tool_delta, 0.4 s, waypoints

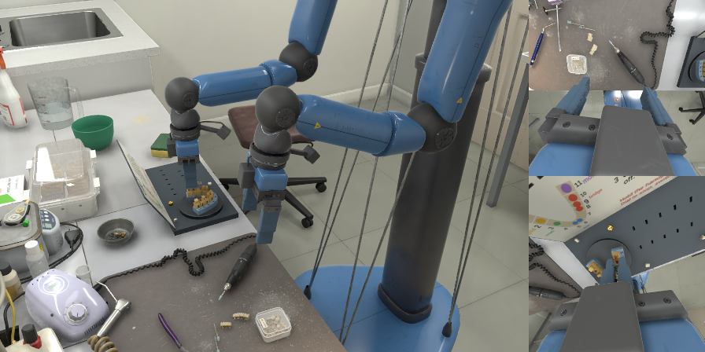R -181 638 996, 0 100 1, -17 -1 99, 9. L -17 552 725, -17 98 -5, -27 0 96, 94. Base. Camera 716, 0 53 85, 100 1 0

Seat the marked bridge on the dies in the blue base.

R500499502500500500491 L500500500500500500500 B500500500
